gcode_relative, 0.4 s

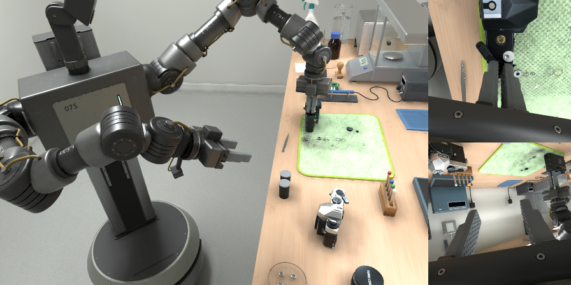R 549 248 249, 3 86 -51, -100 3 -1, 52. L 337 703 100, 1 0 -100, 85 53 0, 6. Camera 1049 -57 704, -73 35 -59, 50 86 -10

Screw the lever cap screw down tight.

T1 G91 G1 X-0.1 Y0.1 Z0.0
T2 G91 G1 X-0.8 Y0.4 Z-0.1 A0.1 B0.3 C-44.5 S8.1
